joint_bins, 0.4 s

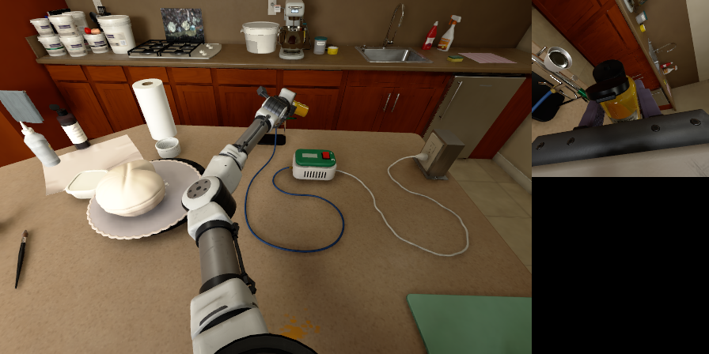R joints -25 81 72 56 -51 -29 85, 1110 -89 1092, 91 -29 -31, 19 -37 91, 43. Torso joints 679. Base. Head 0 42. Camera 254 0 1478, 74 0 -67, 0 -100 0

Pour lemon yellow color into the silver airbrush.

125 133 136 135 134 122 125 96 128 128 128 128 128 128
